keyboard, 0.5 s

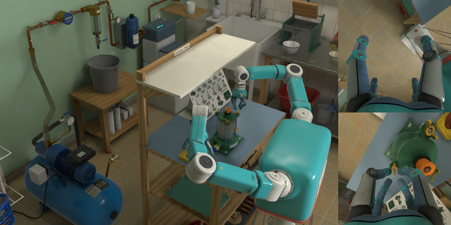R 396 1241 1958, 0 100 0, -74 0 68, 22, tips 0 -18 123, 18 0 123, 0 18 123, -18 0 123. L 134 1173 1462, 0 100 0, 47 0 88, 126, tips 0 73 123, 73 0 123, 0 -73 123, -73 0 123. Base. Camera 1486, 0 55 84, 100 0 0

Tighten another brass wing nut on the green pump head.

R> a1 f33 q1
